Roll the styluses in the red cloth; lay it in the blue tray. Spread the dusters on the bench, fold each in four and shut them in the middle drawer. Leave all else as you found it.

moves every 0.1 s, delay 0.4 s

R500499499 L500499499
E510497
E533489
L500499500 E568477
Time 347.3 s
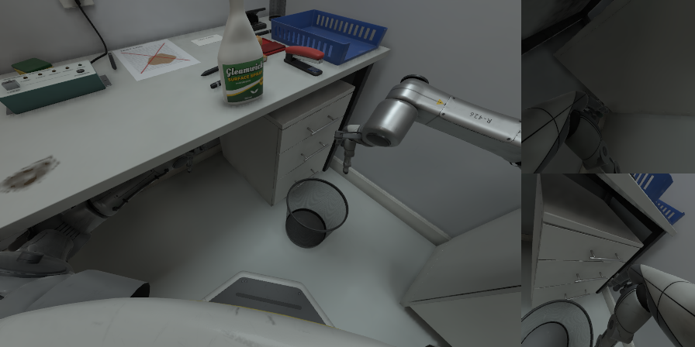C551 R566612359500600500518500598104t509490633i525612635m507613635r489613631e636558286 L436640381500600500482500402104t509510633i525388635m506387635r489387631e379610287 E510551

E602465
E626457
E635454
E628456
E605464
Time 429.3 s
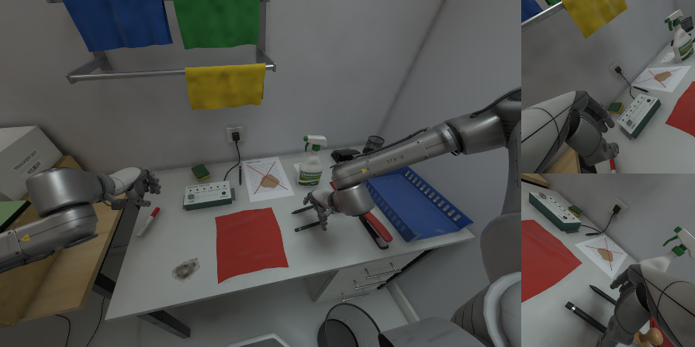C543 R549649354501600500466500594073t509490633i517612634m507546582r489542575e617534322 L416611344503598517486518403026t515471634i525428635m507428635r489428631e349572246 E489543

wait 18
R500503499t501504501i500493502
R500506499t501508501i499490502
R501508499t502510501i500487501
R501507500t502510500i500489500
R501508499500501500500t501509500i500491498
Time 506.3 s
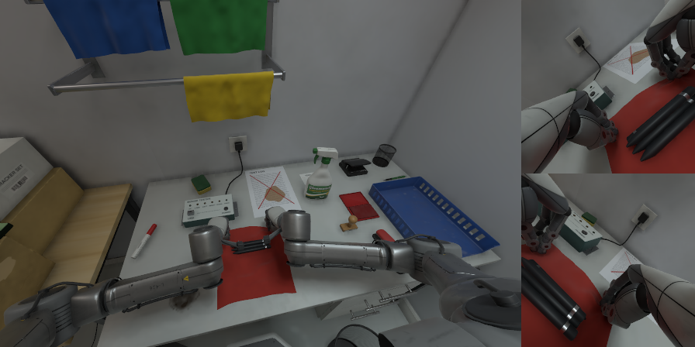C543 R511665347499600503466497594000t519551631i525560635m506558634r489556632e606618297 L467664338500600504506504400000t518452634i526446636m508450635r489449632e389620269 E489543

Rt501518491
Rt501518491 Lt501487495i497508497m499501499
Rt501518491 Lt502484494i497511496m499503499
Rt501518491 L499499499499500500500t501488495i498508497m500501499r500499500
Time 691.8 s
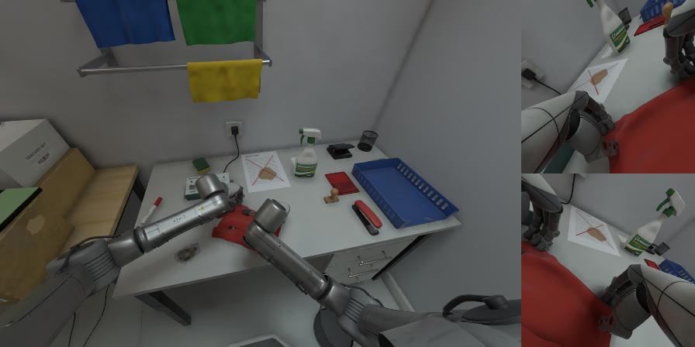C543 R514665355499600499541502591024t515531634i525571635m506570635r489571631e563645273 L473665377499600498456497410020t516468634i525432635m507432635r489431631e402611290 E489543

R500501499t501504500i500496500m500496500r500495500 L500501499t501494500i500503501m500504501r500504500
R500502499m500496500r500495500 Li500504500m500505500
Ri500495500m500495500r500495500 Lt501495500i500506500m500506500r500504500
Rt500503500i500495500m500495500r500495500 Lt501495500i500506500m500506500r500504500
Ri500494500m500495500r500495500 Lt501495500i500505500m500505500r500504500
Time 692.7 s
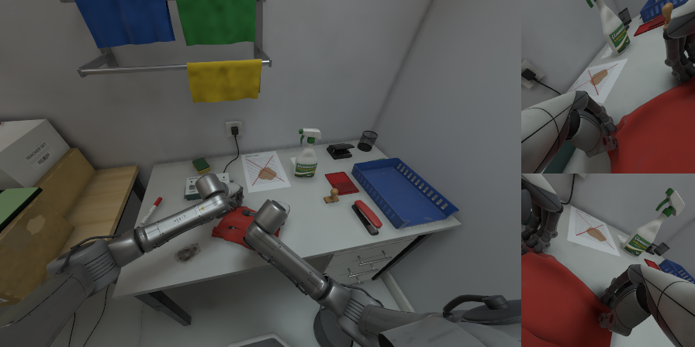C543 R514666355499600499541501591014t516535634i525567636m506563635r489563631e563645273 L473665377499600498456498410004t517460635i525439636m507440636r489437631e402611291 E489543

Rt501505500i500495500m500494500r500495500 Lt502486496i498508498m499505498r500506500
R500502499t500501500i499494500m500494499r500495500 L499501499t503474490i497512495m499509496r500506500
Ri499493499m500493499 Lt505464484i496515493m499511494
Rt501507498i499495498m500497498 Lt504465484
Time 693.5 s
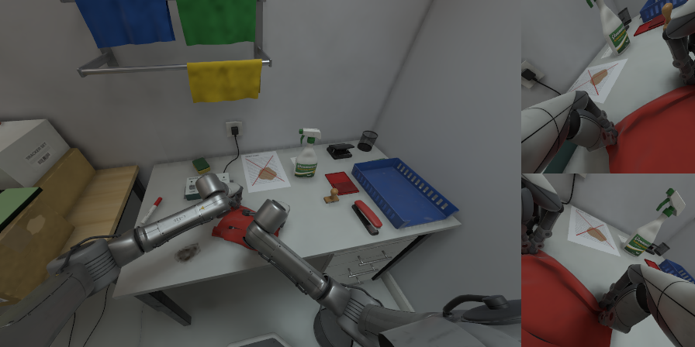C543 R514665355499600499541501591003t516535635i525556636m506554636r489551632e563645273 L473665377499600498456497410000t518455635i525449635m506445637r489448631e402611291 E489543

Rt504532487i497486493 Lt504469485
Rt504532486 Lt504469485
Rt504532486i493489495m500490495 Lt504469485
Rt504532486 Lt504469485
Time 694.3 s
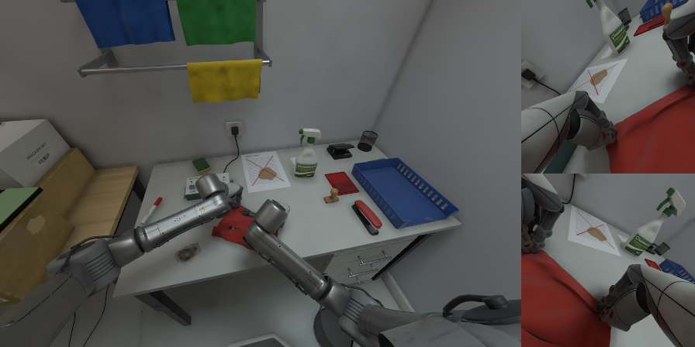C543 R514666355499600499541501591000t517540634i528550634m507554636r489551632e562645273 L473665377499600498455497410000t518454635i524447635m505445636r489448631e402611291 E489543

R501499499t504532486 L498499499t504469485
R501495499t504532486 L498495499500500500500t504468485
R501491499500501500500t504532486 L497492499501500500500t504469485
R500489499501501500500t504532486i493487494 L498490498t504469485
R500488498t504532486 L498489497501500499500t504469485
R500488499501500499500t504532486i494485493 L499489498501500499500t504469485
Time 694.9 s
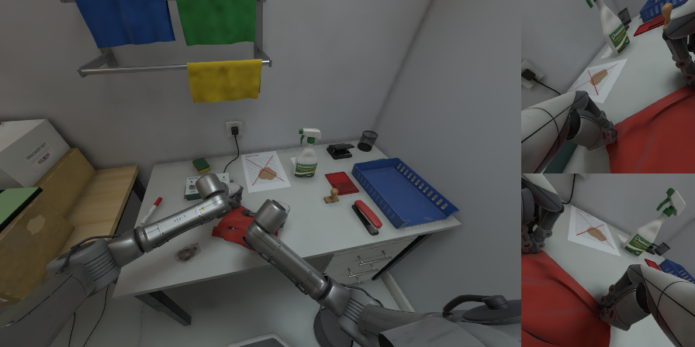C543 R514665355499600499541501591000t517541634i528550634m507554636r489551632e562645273 L473665377499600498456497410000t518454635i524447635m505445636r489448631e402611291 E489543

R501491499t504532486i497482492 L499492499t504470485
Rt504532485m499489494 Lt504470485
Rt504532485 Lt504470485
Rt504532486 Lt500501500i501500500m501494502r500496500
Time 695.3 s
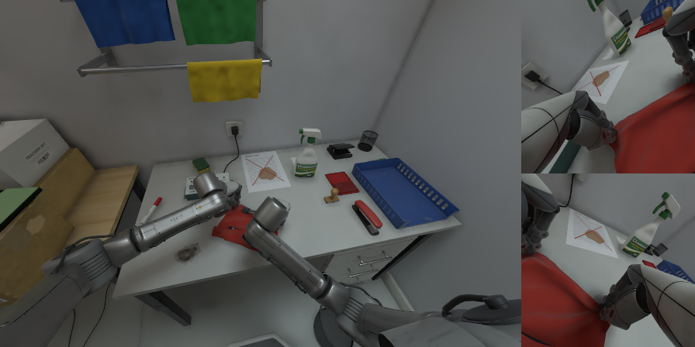C543 R514662354499600500541501591000t517541635i523553635m507554636r489551632e562645274 L472662376499600499455499410000t518453635i524445636m506451633r489448631e400610290 E489543

Rt504532486
Rt504532486
Rt504532485 Lt501495498i499504498m500499500
Rt504532485
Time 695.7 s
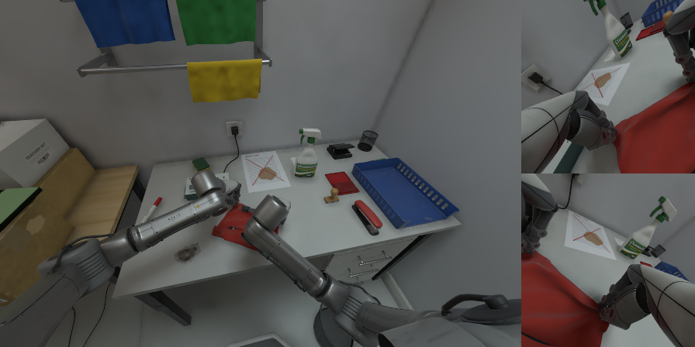C543 R515660354500600500541500591000t517541635i526553635m506554636r489551632e561644274 L472660376500600499455499410000t518453634i524445636m506451633r489448631e399609290 E489543

Rt504532485 Lt501497499i500502499
Rt504532485 Lt501496499
Rt504532485
Rt504532485
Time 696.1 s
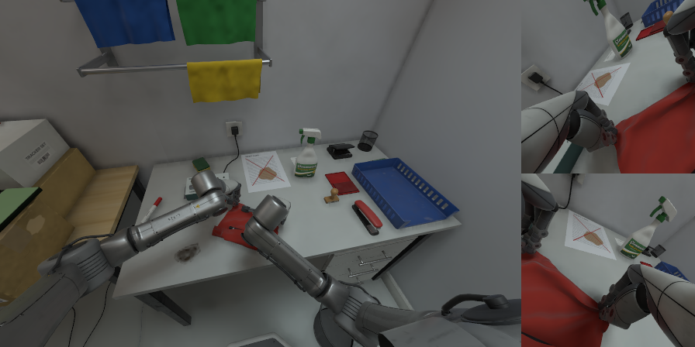C543 R514660354500600500541500591000t517541635i526553635m506554636r489551632e561644274 L472660376500600499455499410000t518455635i525444636m506446635r489445631e400609290 E489543

Rt504532485 Lt501497499
Rt504532486
Rt504532486
Rt504532485
Rt504532485
Rt504532485
Rt504532485
Rt504532485
Rt504532485
Rt504532485
Rt504532485
Rt504532485
Rt504532485
Rt504532485
Rt504532485 L500499498t500500499i499499500m500497501r499497501
Rt504532485 L500500498t498510500i501490501m501489501r499488501
Rt504532485 L500500498t497516500i500482500m500484501r500484501
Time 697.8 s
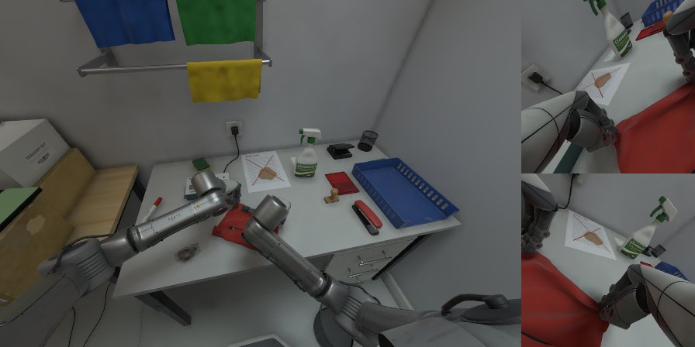C543 R514660354500600500541500591000t517541635i526553635m506554636r489551632e561644274 L472660376500600499455499410000t518454634i526444636m506446635r489444631e400609290 E489543

Rt504532485 L500501498t497520500i500483500m500482500r500482500
Rt504532485 Lt498513500i499488499m500487500r500489499
Rt504532485 L500501498
Rt504532485 L500500498
Rt504532485 L499501497499500501500
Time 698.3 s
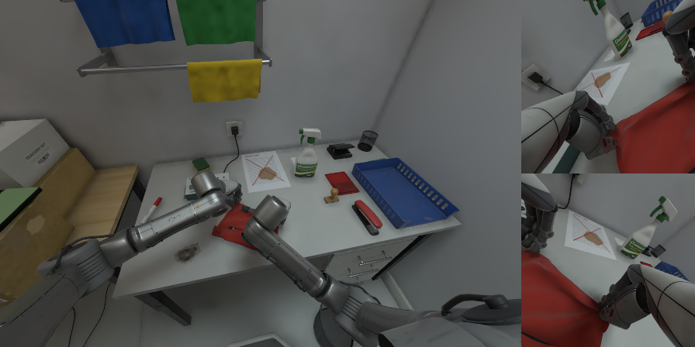C543 R514660354500600500541500591000t517541635i526553635m506554636r489551632e561644274 L472660376500600499455499410017t516466634i526431636m507434636r489431632e399610290 E489543

Rt504532485
Rt504532485 L500501498
Rt504532485 L500502498
Rt504532485 L500504498
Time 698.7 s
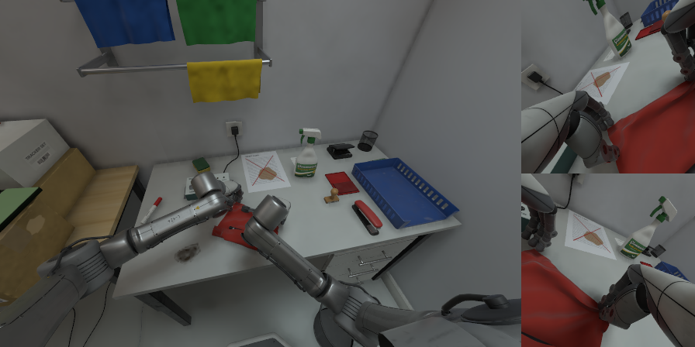C543 R514660354500600500541500591000t517541635i526553635m506554636r489551632e561644274 L472661375500600499456499410035t514475634i525423635m507424635r488423631e399610289 E489543

Rt504532485 L500505498
Rt504532485 L501506499
Rt504532485 L500506499
Rt504532485 L500505499
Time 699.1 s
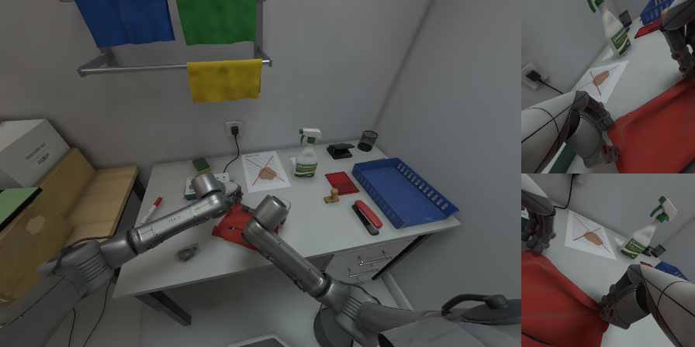C543 R514660354500600500541500591000t517541635i526553635m506554636r489551632e561644274 L471662375499600498455498410036t514475634i525423635m507424635r488423631e399610289 E489543

Rt504532485 L500504498
Rt504532485
Rt504532485
Rt504532485
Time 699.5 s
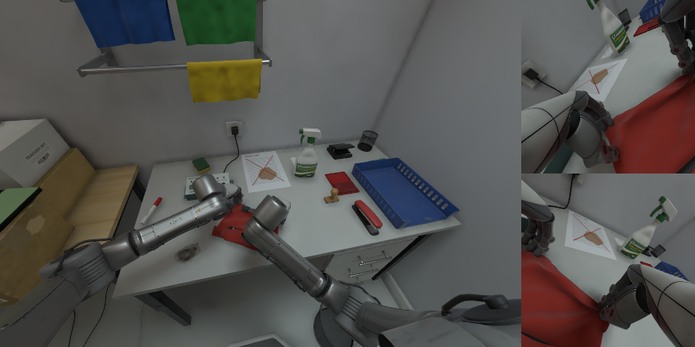C543 R514660354500600500541500591000t517541635i526553635m506554636r489551632e561644274 L471665375499600498456498410036t514475634i525423635m507424635r488423631e400611288 E489543

Rt504532485
Rt504532485
Rt504532485 L501501499m500499500
Rt504532485
Rt504532485 L500502499
Rt504532485
Rt504532485
Rt504532485
Rt504532485
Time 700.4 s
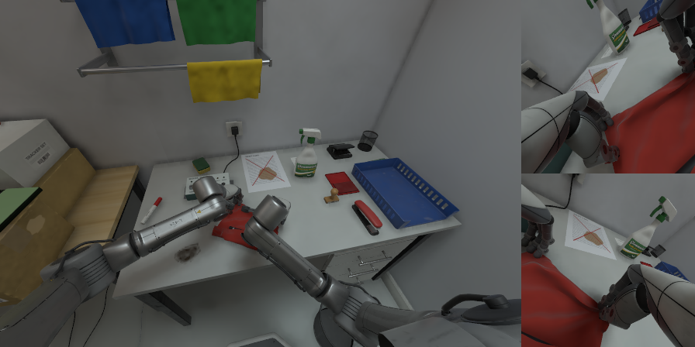C543 R514660354500600500541500591000t517541635i526553635m506554636r489551632e561644275 L472665375499600499456498410036t514475634i525424635m507423635r488423631e400612288 E489543

Rt504532485 Lt500499500
Rt504532485 Lt501495500i500504500m500504500r500504500
Rt504532485
Rt504532485 Lt501495500i500505500m500505500r500505500
Rt504532485 Lt501496500i500505500m500505500r500505500
Rt504532485 Lt501496500m500505500
Rt504532485 L500503498t501496500i500505500m500505500r500505500
Rt504532485 Lt501496500i500505500m500505500r500505500
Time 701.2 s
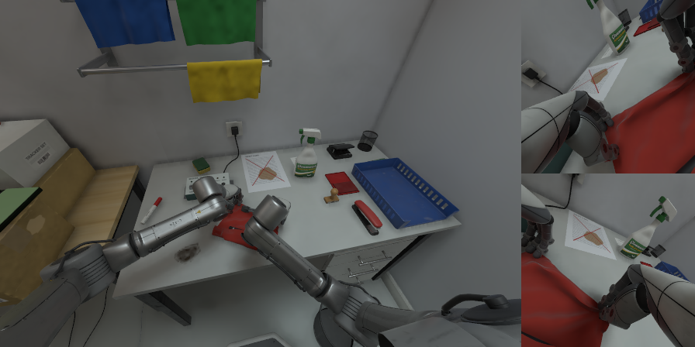C543 R514660355500600500541500591000t517541635i526553635m506554636r489551632e561644275 L471665375499600499456499410030t515472634i525426635m507426635r488426631e400612288 E489543

Rt504532485 L500502498t501496500m500505500
Rt504532485 Lt501496500i500505500m500505500r500505500
Rt504532485 L500502499t501496500i500504500m500505500r500505500
Rt504532485 Lt501496500i500505500m500505500r500505500
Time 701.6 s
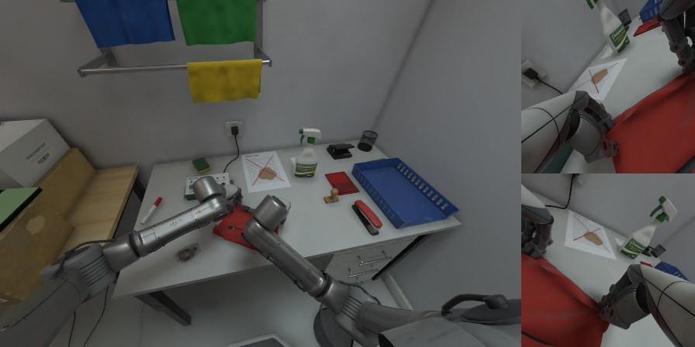C543 R514660355500600500541500591000t517541635i526553635m506554636r489551632e561644275 L472665375499600499455499410020t516467634i525430635m507432635r488431631e400612288 E489543

Rt504532485 Lt501495500i500505500m500505500r500505500
Rt504532485 L500503498t501495500i500505500m500505500r500505500
Rt504532485 Lt501495500i500505500m500505500r500505500
Rt504532485 Lt501494500i500505500m500505500r500505500
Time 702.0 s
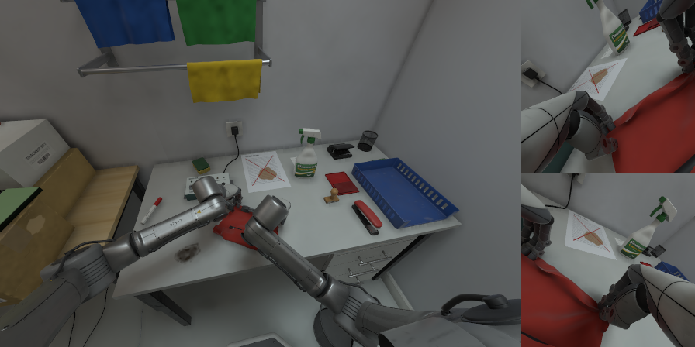C543 R514660355500600500541500591000t517541635i526553635m506554636r489551632e561644275 L472665375499600499456499410010t516463634i525436635m507438635r488438631e400612288 E489543

Rt504532485 L500502499t501493500i500505500m500505500r500505500
Rt504532485 Lt501497499i500506499
Rt504532485 Lt501492498i499504499m500503499
Rt504532485 Lt503480493i497510496m499507496
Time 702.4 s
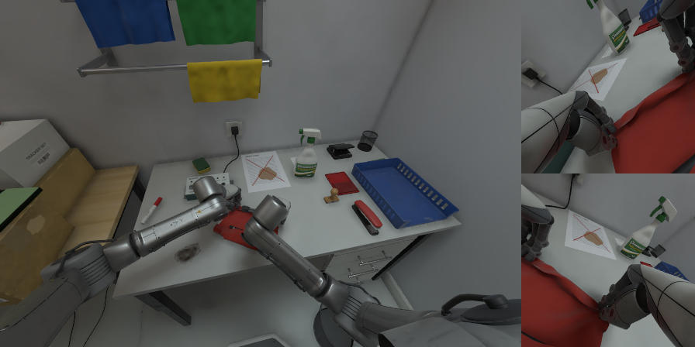C543 R514660355500600500541500591000t517541635i526553635m506554636r489551632e561644275 L472665375499600499456498410000t517459635i525441635m507444636r488444631e400612288 E489543

Rt504532485 Lt504469488i496514494m499509495
Rt504532485 Lt505463484i495518492m499511494
Rt504532485 Lt505464484
Rt504532485 Lt504465484i494517492
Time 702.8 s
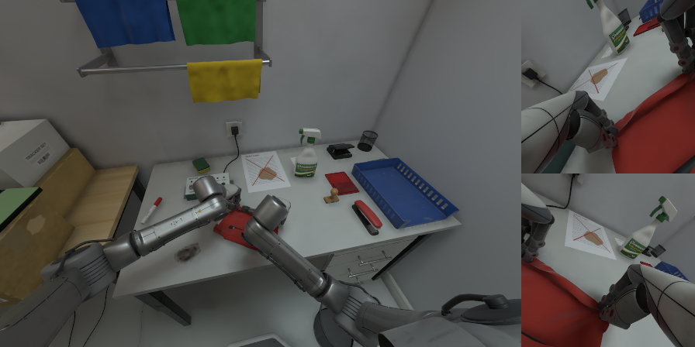C543 R514660355500600500541500591000t517541635i526553635m506554636r489551632e561644275 L472665375499600499455498410000t517460636i526445636m507446636r488449631e400612288 E489543

Rt504532485 Lt505465484i492515493m497513494
Rt504532485 Lt505464484m497513494
Rt504532485 Lt504465484
Rt504532485 Lt504466484
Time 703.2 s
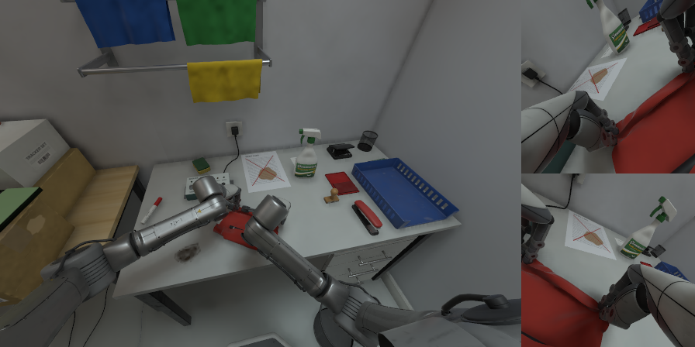C543 R514660355500600500541500591000t517541635i526553635m506554636r489551632e561644275 L472665375499600499455498410000t517457636i529447635m508445636r488449631e400612288 E489543

Rt504532485 Lt504466484
Rt504532485 Lt504466484
Rt504532485 L500499499t504466484
Rt504532485 L500495499t504466484
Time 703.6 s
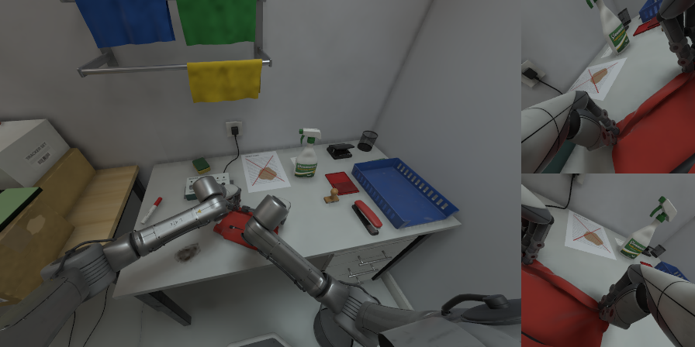C543 R514660355500600500541500591000t517541635i526553635m506554636r489551632e561644275 L472665375499600498455498410000t517456635i529447635m504449635r488449631e400612288 E489543

Rt504532485 L501492499501500499500t504466484
Rt504532485 L501489499t504466484
Rt504532485 L500489499501500499500t504466484
Rt504532485 L500489499t504466484
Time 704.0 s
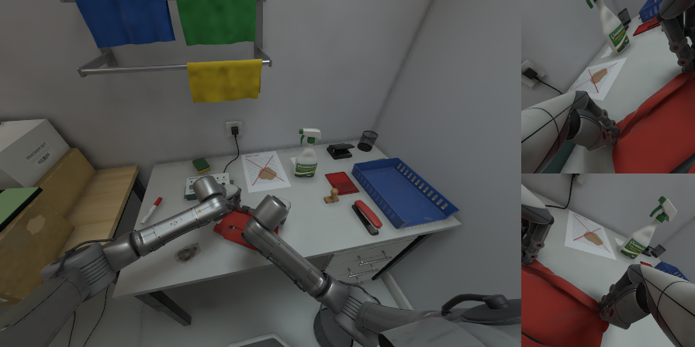C543 R514660355500600500541500591000t517541635i526553635m506554636r489551632e561644275 L471665375499600498455498411000t517456635i529447635m504449635r488449631e400612288 E489543

Rt504532485 L500492499t504466484
Rt504532485 Lt504466484
Rt504532485 Lt504466484
Rt504532485 Lt504466484
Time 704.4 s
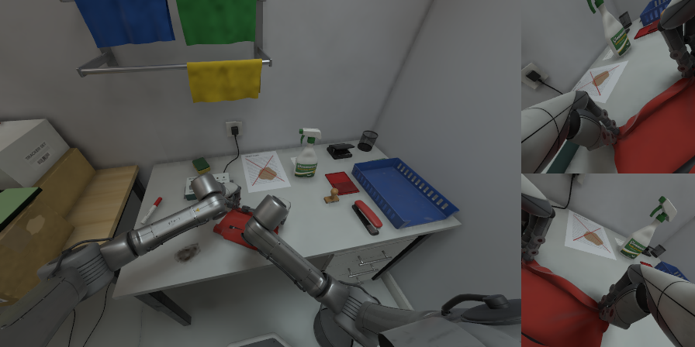C543 R514660354500600500541500591000t517541635i526553635m506554636r489551632e561644274 L472662374500600499455499411000t517456635i529447635m504449635r488449631e399611288 E489543

Rt504532485 Lt504466484
R501499504500498500500t504532485 L500500500501498500500t504466484
R503500510500495500500t504532485 L500500500501495500500t504466484
R504501514500493500500t504532485 L500501500500493500500t504466484
R504502514500492500500t504532485 L500501500500493500500t504466484
R503501514500492500500t504532486 L500502500500493500500t504466484
